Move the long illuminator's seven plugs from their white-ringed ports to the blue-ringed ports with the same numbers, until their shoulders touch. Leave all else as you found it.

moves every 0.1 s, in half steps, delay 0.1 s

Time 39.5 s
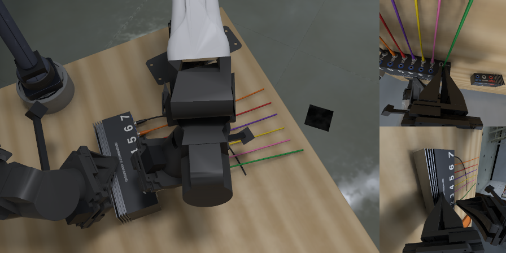C564 R458652306557574536562433540000 L481652296449583479534497406005

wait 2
L507498504504490500500
L503496504507482504500
L503496504509482505500
L501496503
L492496502504492505500
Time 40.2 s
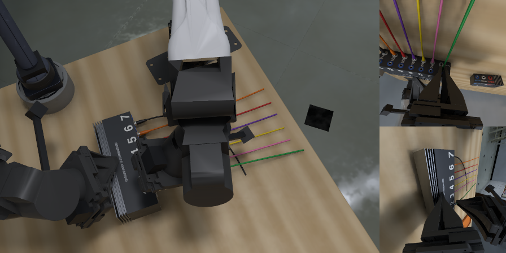C564 R458652306557574536562433540000 L481652296448583479536498407005

L481494501500500504500
L473490491494506506500
L462484481487512511500
L453478473479518513500
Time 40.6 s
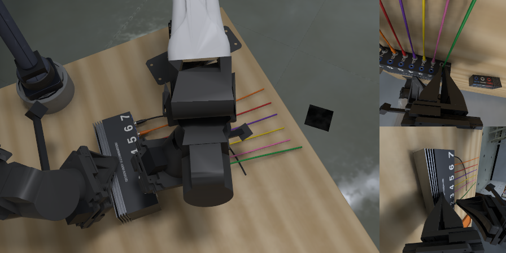C564 R458652306557574536562433540000 L481652296448583479538500407005

L447472468474522518500
L449472469
hold
hold
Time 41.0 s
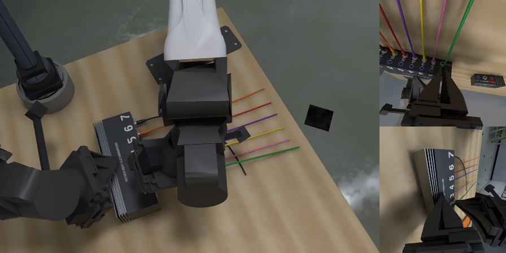C564 R458652306557574536562433540000 L479652296448583479535498406005

hold
L457472474480514519500
hold
R331684474 L454470472479514520500
R337690472467506591500 L429460462475516527500
R339696471464508592500 L404448450470520536500
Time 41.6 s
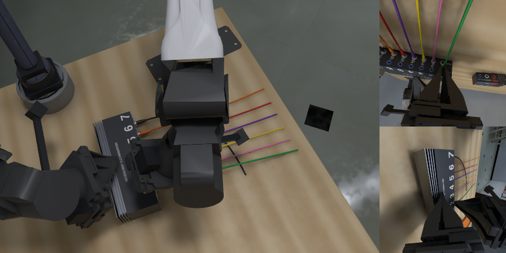C564 R458652306557574536562433540000 L478652295447582479533497406005

R341696472 L393442442468522540500
L388438434467524543500
L389438435
L401440440469522542500
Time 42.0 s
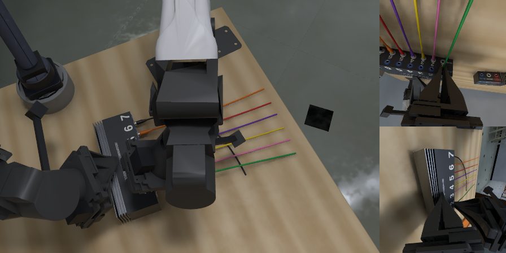C564 R458652306557574536562433540000 L476652294447582478532496405005

R339698471 L419452452474518534500
R339694471465508591500 L443466468482512524500
R339680471469508588500 L466478479489506512500
R341664472474508586500 L490492490496500503500
R341660472475508585500 L506502501501496494500
L520508509505494487500
L511504504503496490500
L499500497497498496500
L496498495
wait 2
L496498495497500498511
hold
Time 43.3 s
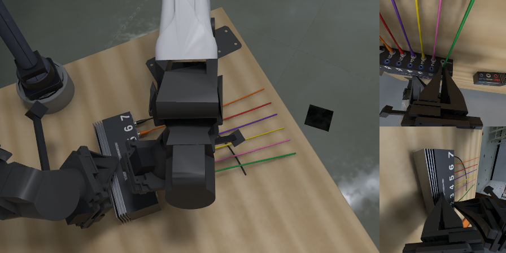C564 R458652306557574536562432540000 L477652295448583479533497406009

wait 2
L498492499498500499500
L500480500496500503500
L502466501495500504500
L502454501
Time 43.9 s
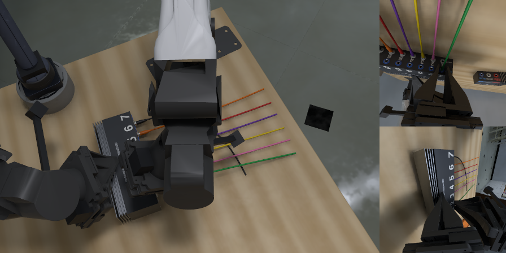C564 R458652306557574536562432540000 L477652294448583479533496406016

L497452510497500505500
L489458524499500506500
L482470531
L479480529494500506500
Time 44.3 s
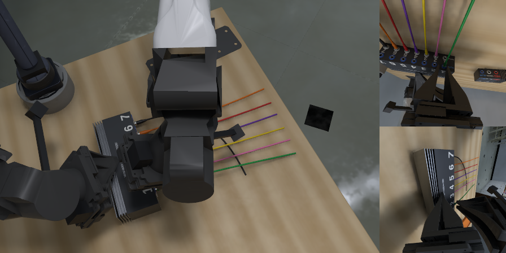C564 R458652306557574536562432540000 L477648296448582478533496406016

L478504527494500506500
L478534522499500506500
L483552509500500504500
L494558499500498500500
